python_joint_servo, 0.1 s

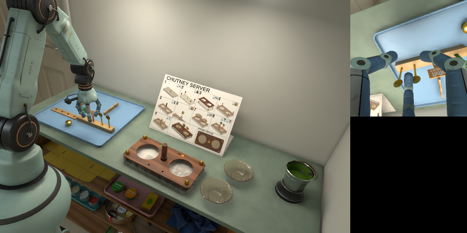R joints -15 21 123 -4 31 -27, 380 99 127, 0 -1 -100, 71 71 -1, 44, tips 0 -30 146, 26 15 147, -26 15 147. Torso joints 308. Base. Camera -315 -695 831, 74 36 -56, 48 -87 7
arm.servo_j([-0.258, 0.363, 2.153, -0.070, 0.541, -0.467])
arm.gripper.move(0.044)
arm.move_thumb(0.000, -0.030, 0.146)
arm.move_index(0.026, 0.015, 0.147)
arm.move_middle(-0.026, 0.015, 0.147)
torso.move(0.308)
base.move(0.000, 0.000, 0.000)

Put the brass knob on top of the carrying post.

arm.servo_j([-0.376, 0.414, 2.116, -0.075, 0.523, -0.651])
arm.move_thumb(0.000, -0.031, 0.146)
